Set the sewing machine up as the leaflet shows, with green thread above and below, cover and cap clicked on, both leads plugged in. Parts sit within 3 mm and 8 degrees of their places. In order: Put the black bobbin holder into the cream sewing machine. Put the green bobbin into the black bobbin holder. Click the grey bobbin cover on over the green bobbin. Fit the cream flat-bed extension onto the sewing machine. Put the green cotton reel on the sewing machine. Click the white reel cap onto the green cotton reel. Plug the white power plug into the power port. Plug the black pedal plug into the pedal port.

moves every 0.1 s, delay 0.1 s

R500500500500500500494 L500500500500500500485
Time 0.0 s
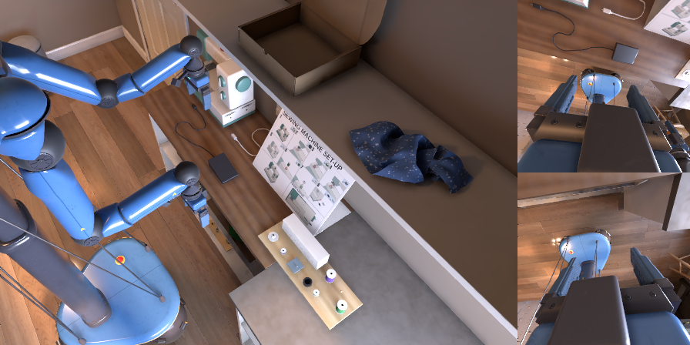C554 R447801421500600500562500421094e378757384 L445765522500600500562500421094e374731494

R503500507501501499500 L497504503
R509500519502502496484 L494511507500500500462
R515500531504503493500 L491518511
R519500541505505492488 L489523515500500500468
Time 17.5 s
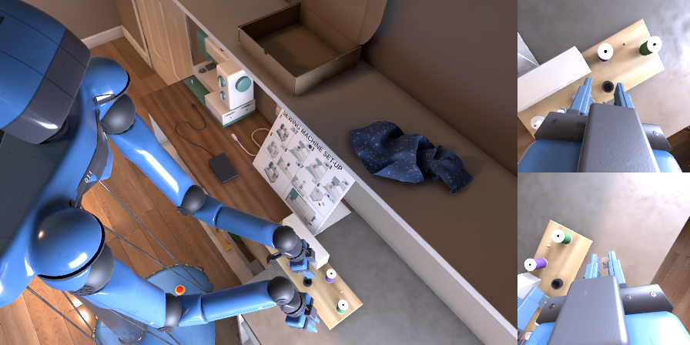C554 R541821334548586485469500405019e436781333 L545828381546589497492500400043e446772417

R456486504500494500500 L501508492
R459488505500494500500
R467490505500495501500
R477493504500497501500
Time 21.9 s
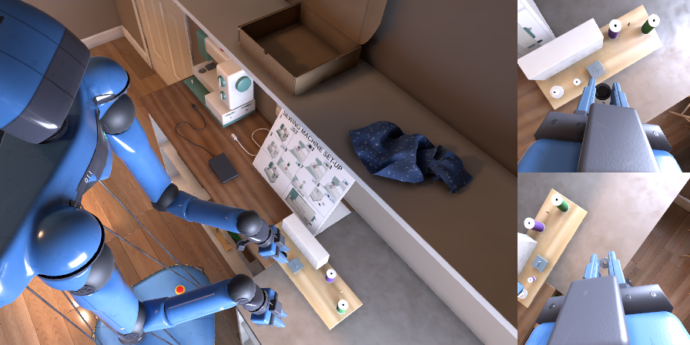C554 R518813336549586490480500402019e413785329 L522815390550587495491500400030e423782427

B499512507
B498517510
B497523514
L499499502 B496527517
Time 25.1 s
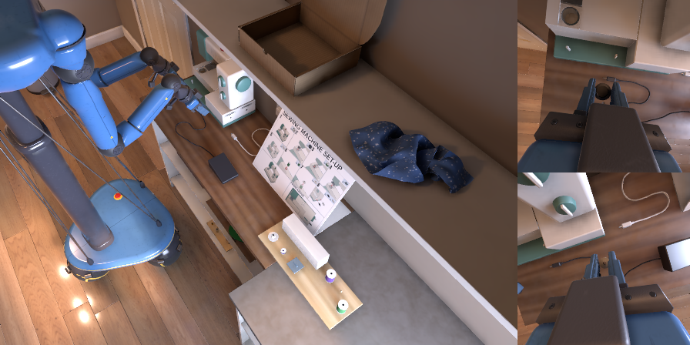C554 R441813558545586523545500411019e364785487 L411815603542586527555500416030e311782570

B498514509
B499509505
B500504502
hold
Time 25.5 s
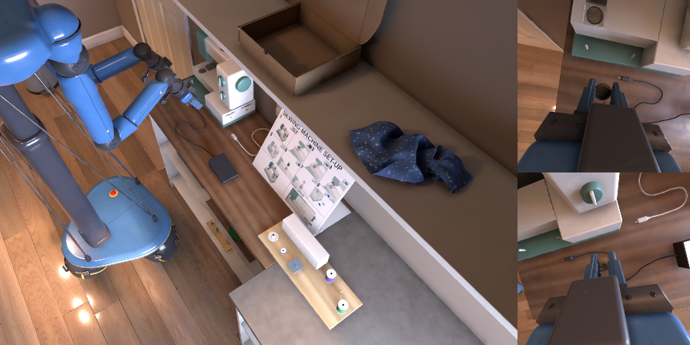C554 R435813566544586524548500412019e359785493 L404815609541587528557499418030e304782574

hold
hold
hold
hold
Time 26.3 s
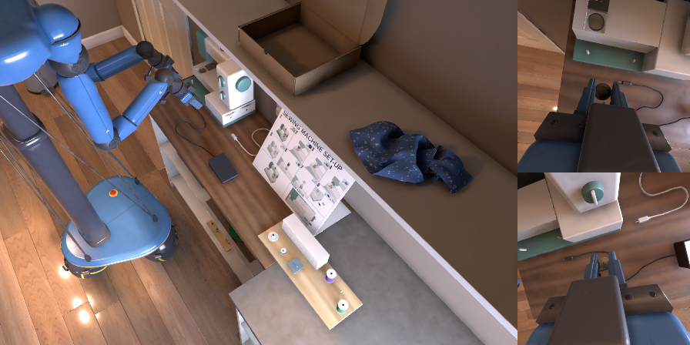C554 R434813566544586524548500412019e359785493 L407815614541587528557500418030e308781576

L531503536
L531503536
L530503535501499500500
L528502532
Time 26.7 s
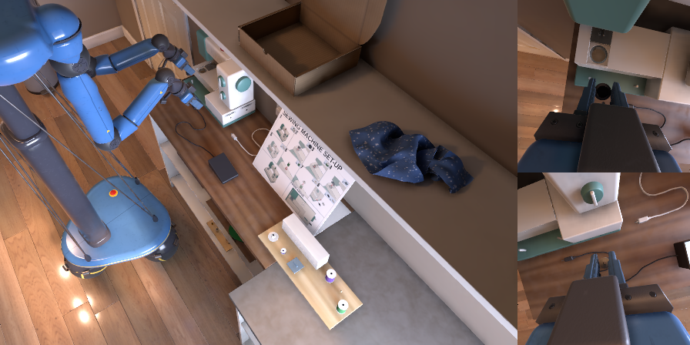C554 R435814566544586524548500412019e359785493 L419817627541587528557500418030e322774584

L523502526
L517501519
L508500510
L502499502
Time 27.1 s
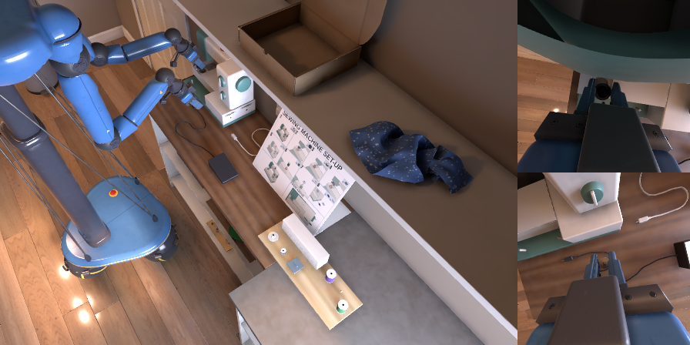C554 R435814566544586524548500412019e359785493 L431818641540587529558501418030e334766592

hold
hold
hold
hold
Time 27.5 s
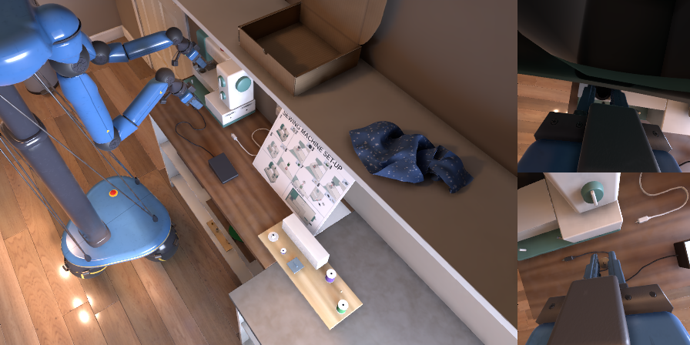C554 R435813566544586524548500412019e359785493 L431818641541586529558500418030e334765592

L501510501
L502518502
L501517501
L500512500
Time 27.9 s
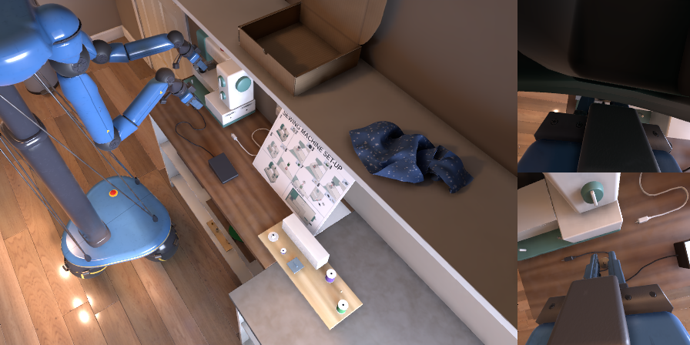C554 R435813566544586524548500412019e359785493 L432823642541587529558501418030e335764592

L500506500
hold
hold
hold
L500501500500500500510
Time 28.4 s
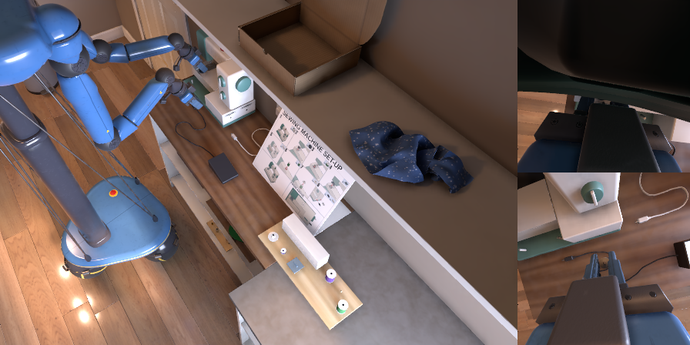C554 R435813566544586524548500412019e359785493 L432826642541586529558500418030e336764593

L500501500500500500507
hold
hold
hold
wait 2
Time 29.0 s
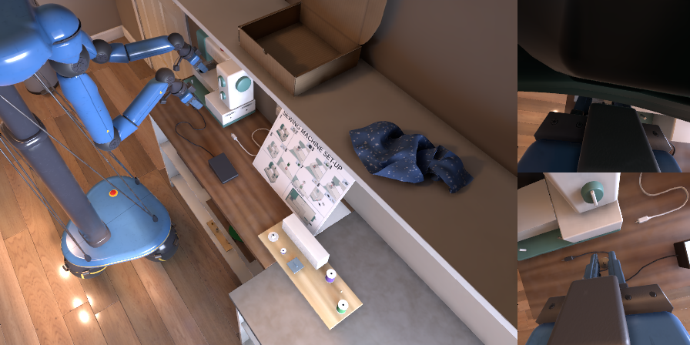C554 R435813566544586524548500412019e359785493 L432826642541586529558500418037e336764593

hold
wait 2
R500501512 L497491497
R499502525500499500500 L492482494
R499502536500498500500 L484480489
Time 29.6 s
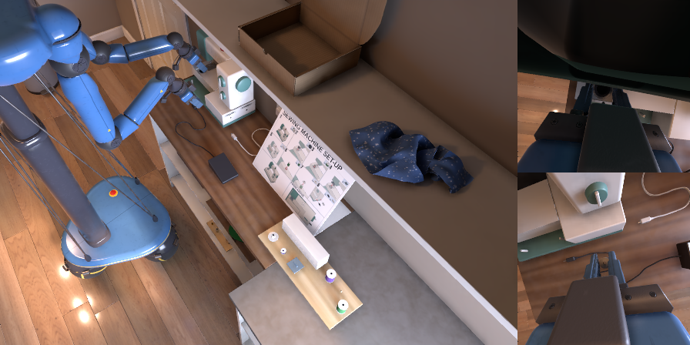C554 R435814569544586524548500412019e360785494 L431823641541586529558500418037e335765592

R498502544500498500500 L476484485500501501503
R498502548500498500500 L469488485501503502500
R498503549501498500500 L464491487501505502508
R498503549501498500500 L459494490502508504500
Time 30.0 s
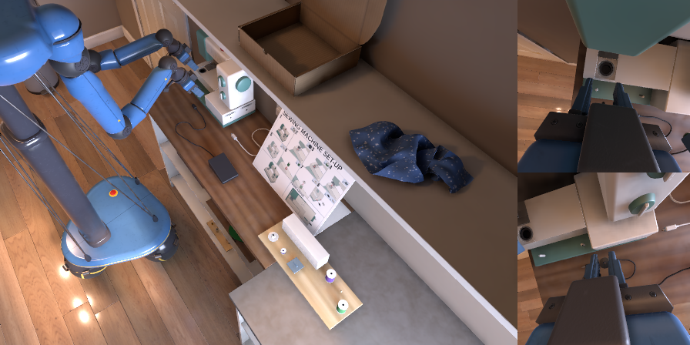C554 R434815589543586525550500414019e367783506 L420816635541587529555502417045e325772587

R497503549500498500500 L454496493503511506505
R498503549500498500500 L452497494503513506500
R498502549501497500500 L451497495503513506506
R498502549 L451497495504513506500
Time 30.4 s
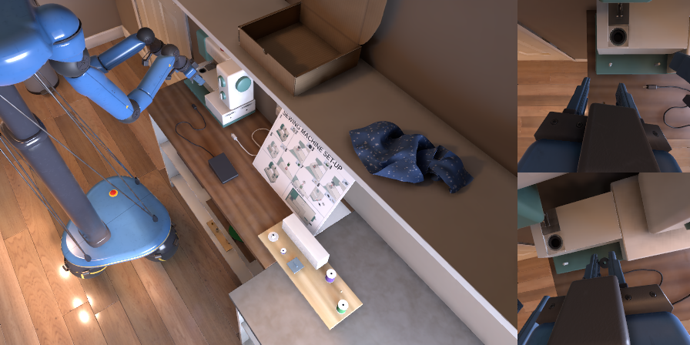C554 R433817611543586526553500415019e373778522 L400814631539589526540509409056e309780582

R498503548501498500500 L451497495504513507506
R498503547500498500500 L451497496503513507500
R499503544500498500500 L451497495503513507505
R499502536501498500500 L452497495504513506500
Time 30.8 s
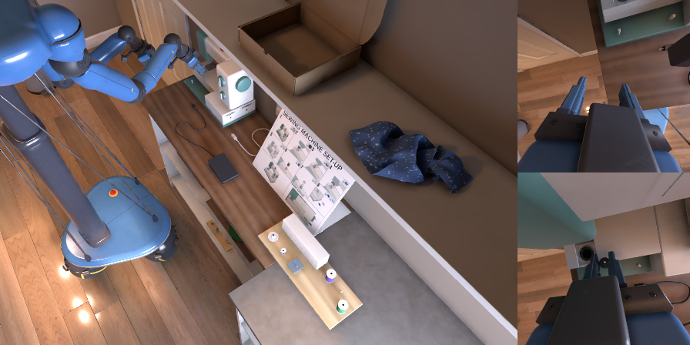C554 R432819632542586527555499417019e377769539 L378813629535591523520517403067e294784576

R499501525 L456497496503512506503
R499500512 L464497496502509505500
R500499503 L474498497502506504500
L487499498
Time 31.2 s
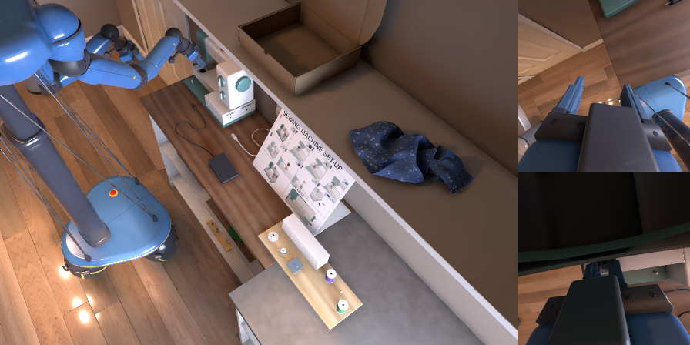C554 R432819642542586529556500417019e380761550 L361811627532592522503522402070e283785569

L496500500500501501500
hold
hold
R500507500
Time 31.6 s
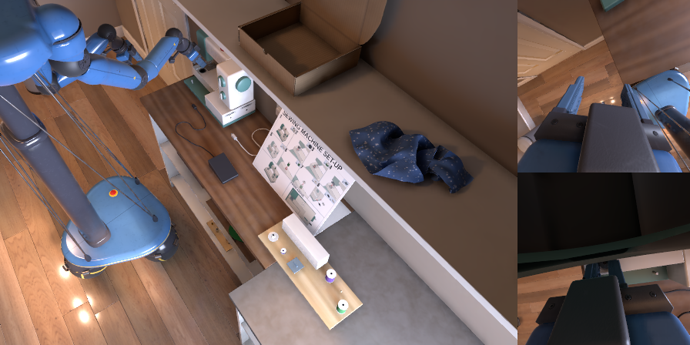C554 R432819641542586529556500417019e380761550 L358811627531593521500522403070e281785568

R500513500 L500499499
R500514500
R500512500
R500510501
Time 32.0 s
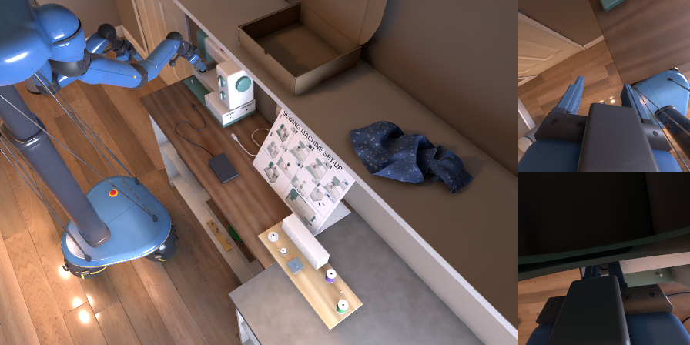C554 R432824642542586529556500417019e380760551 L358811627531593521500522403070e281785568

R500508500
hold
R499505499
hold
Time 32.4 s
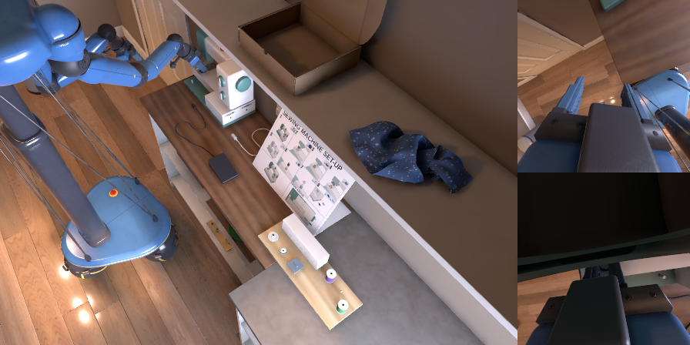C554 R432826642543586529556500417019e380760551 L358811627531593521500522403070e281784568

hold
R499498499
R499491499
R500485500
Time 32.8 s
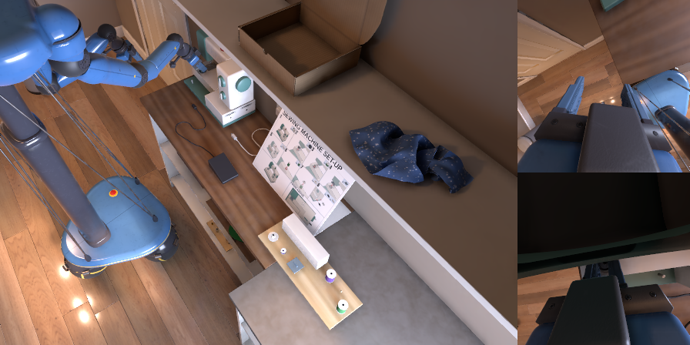C554 R432825642542586529556500417019e380760551 L358811627531593521500522403070e281785568

R500485499
R500491499
hold
hold
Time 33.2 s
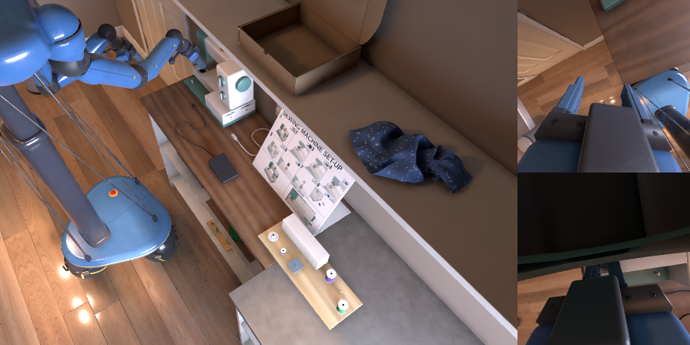C554 R432821642542586529556500417019e380761550 L358811627531593521500522403070e281785568

hold
R500507500
R500514500 L500500500
R500514500
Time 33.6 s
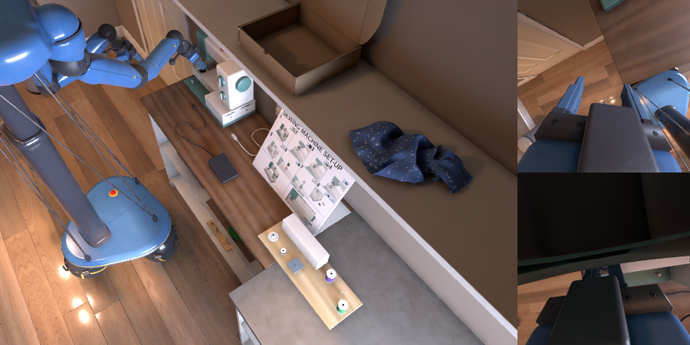C554 R432823642542586529556500417019e380760550 L359811627531593521500522403070e281785568

R499511500
R499506499
R499503499
hold
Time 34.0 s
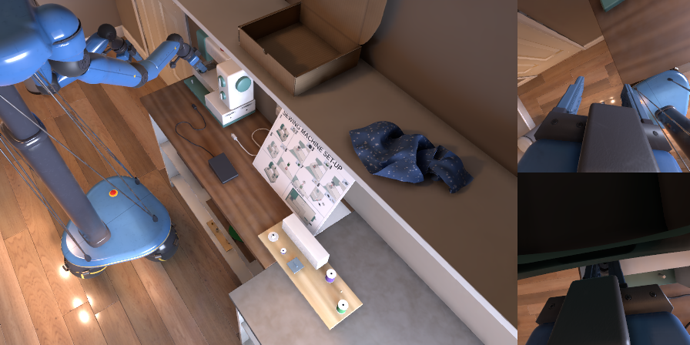C554 R432826642542586529556500417019e380760551 L358811627531593521500522403070e281784568

hold
hold
R500497499
R500490499
R500485500
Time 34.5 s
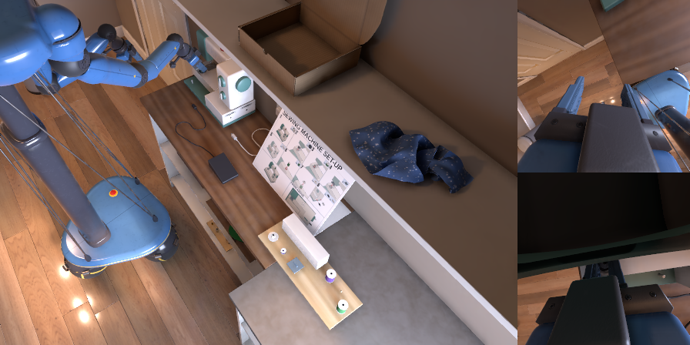C554 R432826642542586529556500417019e380760551 L358811627531593521500522403070e281785568

R500485500
R500491500
hold
hold
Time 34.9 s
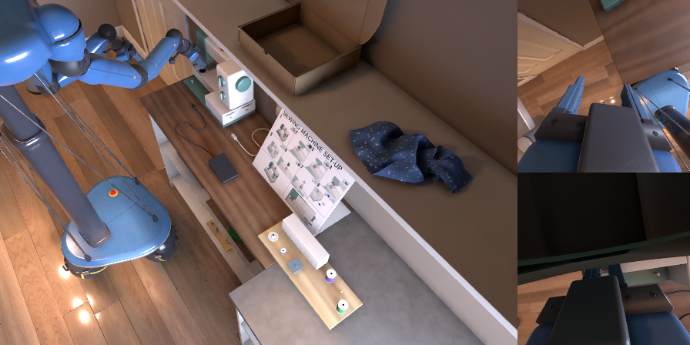C554 R432820642542586529556500417019e380761550 L359811627531593521500522403070e281785568

R499508500
R499515499
R499515499
R500511500
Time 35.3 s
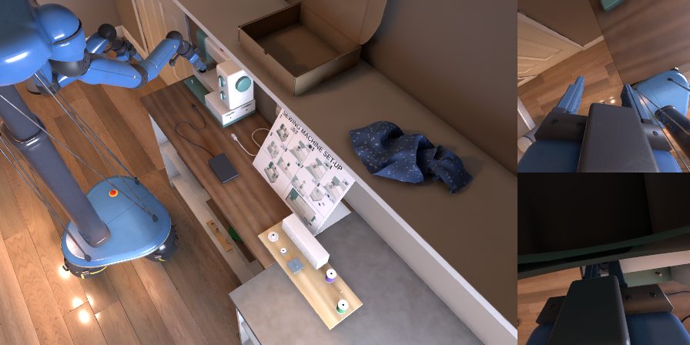C554 R432824641542586529556500417019e380760551 L359811627531593521500522403070e281785568

R500506500
hold
R499504499
hold
